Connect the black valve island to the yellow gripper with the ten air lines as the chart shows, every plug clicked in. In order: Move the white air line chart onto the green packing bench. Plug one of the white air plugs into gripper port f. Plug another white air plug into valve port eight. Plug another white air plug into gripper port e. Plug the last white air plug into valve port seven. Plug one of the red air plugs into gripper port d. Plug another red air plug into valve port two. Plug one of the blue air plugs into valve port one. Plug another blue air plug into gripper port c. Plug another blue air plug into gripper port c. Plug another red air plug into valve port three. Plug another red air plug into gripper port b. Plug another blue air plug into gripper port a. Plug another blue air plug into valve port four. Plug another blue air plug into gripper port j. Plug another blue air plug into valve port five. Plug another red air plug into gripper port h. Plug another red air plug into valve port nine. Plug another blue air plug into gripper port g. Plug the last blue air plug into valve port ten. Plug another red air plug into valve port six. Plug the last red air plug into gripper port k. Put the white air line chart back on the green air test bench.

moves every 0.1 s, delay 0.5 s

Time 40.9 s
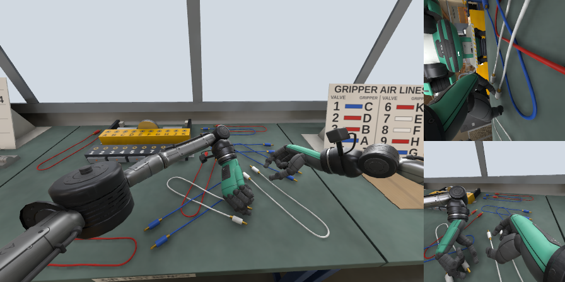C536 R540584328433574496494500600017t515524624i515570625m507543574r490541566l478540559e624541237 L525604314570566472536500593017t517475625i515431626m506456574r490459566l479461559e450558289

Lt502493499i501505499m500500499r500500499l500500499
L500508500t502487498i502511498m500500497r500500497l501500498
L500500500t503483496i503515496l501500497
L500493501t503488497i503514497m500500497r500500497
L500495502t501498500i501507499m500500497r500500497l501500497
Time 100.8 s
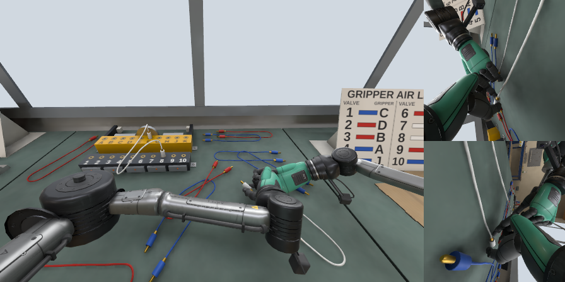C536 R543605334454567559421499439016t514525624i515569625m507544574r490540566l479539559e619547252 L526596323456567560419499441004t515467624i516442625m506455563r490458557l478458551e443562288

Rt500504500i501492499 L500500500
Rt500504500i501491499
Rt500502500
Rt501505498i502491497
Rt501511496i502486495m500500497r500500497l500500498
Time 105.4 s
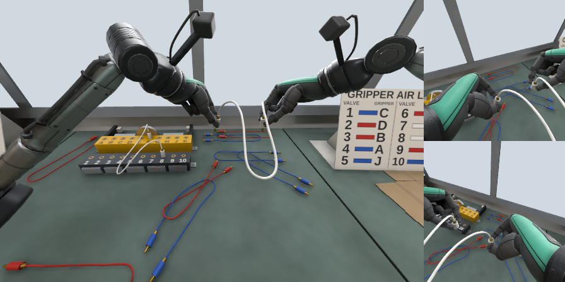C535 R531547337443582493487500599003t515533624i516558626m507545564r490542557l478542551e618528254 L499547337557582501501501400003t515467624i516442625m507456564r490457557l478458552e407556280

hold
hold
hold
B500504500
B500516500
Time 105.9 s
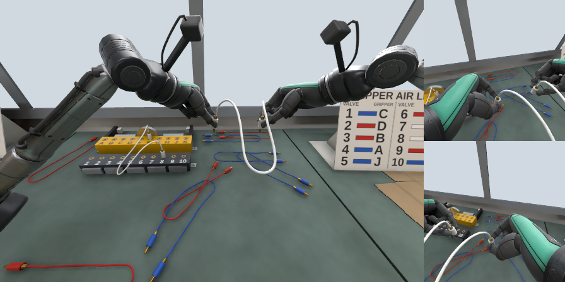C535 R531547338439579496495501600003t515534624i516559626m507545564r490542557l478541552e619529254 L499547337561579503504500400003t515467624i516442625m507456564r490457557l478458552e406557280

B500529500
B500534500
B500529500
B500516500
hold
hold
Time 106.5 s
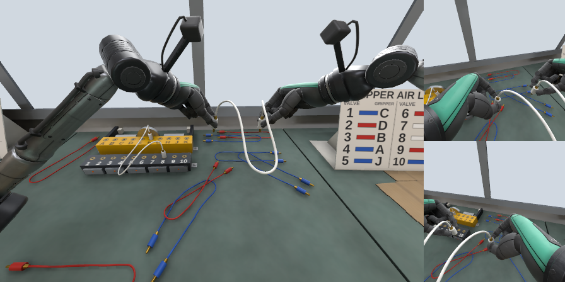C535 R530548338438578496495501600003t515534624i516559626m507545564r490542557l479541552e617529254 L498547337560580503503501400003t515467624i516442625m507456564r490457557l478458552e404557280

hold
hold
hold
hold
hold
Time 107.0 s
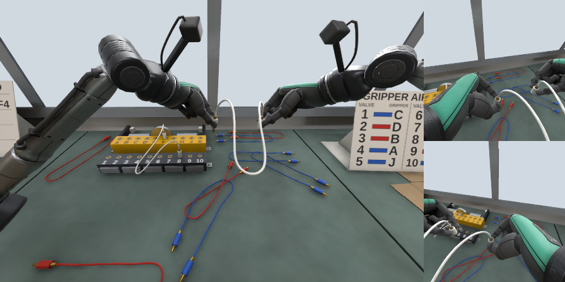C535 R530547338439579496495501600003t515534624i516559626m507545564r490542557l479541552e619529254 L499547337561579503504501400003t515467624i516442625m507456564r490457557l478458552e406557280

hold
hold
hold
hold
hold
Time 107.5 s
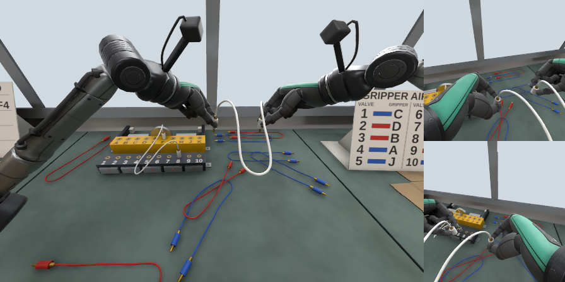C535 R531547338439579496495501600003t515534624i516559626m507545564r490542557l479541552e619529254 L499547337561579503504501400003t515467624i516442625m507456564r490457557l478458552e406557280

hold
R494500503500498500500 L493500505500496499500
R485500508500496501500 L484500511500492499500
R473500515500493502500 L471500519501485498500
R464499520500491502500 L461500527501480497500
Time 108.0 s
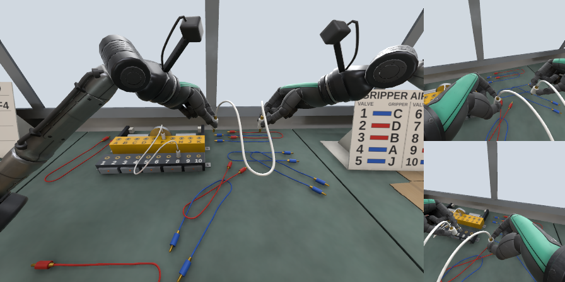C535 R531547338439579496495501600003t515534624i516559626m507545564r490542557l479541552e619529254 L499547337561580503504501400003t515467624i516442625m507456564r490457557l478458552e406557280

R458499523500489502500 L454501532501477497500
R455500525499489503500t501510497i501491497 L451501535501477497500t502492498i501507498
R454500525499490503500t501511497i502489497r500501499l500501499e464496537 L450500536501479498500t502490498i501509498m500499500
R454500525500492503500t501513496i502488496m500500499 L450500536501482498500t502488497i502510497m500499499l501500499
R454499525501494502500t501514495i502486495 L450499536501485498500t502487496i502513496r500499499e493494496
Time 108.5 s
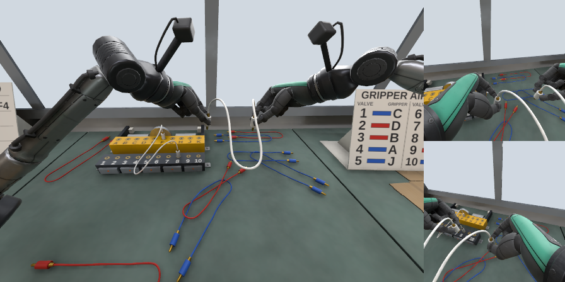C535 R522547342438578491487501599003t515534624i516559626m507545564r490542557l479541552e613527264 L490547343561578513520501402003t515467624i516442625m507456564r490457557l478458552e402558277

R454501525500495502500t502515495i503484495r500500499 L451501535501486499500t502486496i503514495e494494498
R455501525500495502500t502516494i503484494 L454506533501488499500t502485495i503516494e496497498
R457506524500495501500 L460515530501489499500t502484495
R461513521501495501500 L467528525502489499500
R467524518500495502500 L475542518502490500500i501516494
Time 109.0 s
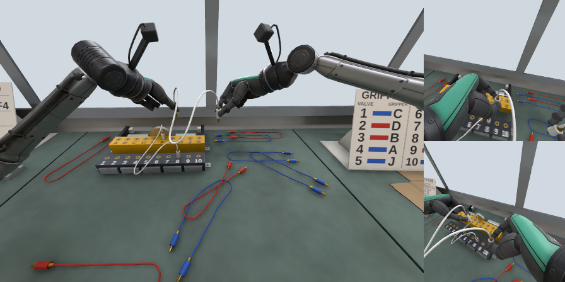C535 R498547355437575478468502595002t515534624i516559626m507545564r490543557l478542551e593526284 L463548364556575536554500416003t515466624i516441626m507455564r490457557l478458552e398557274

R476532514500496502500 L482550513501492500500
R484536509500497501500 L488551510501493499500e499518491
R492534505 L493547506t502489496i502511496m500500499e499515492
R497529502t502514495i502485495 L496538502500498500500t502491497i502510497
R500521501t502512496i501487496 L499526500t502493498i501507498
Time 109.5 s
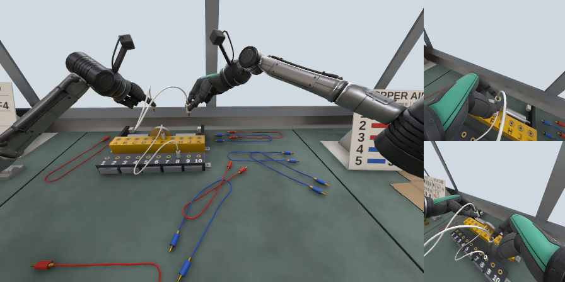C535 R476551367438573470458501591002t515535624i516559626m507545563r490543556l478542551e567532295 L442557380548573548571500429003t515466624i517442626m507455563r490457556l478458551e396560272

R500513500t502508498i501492498 L501516499m500500501
R500506499t502507498 L500508499r500501501l500500501
R500502499t501507498m500500501
Rr500500501
hold
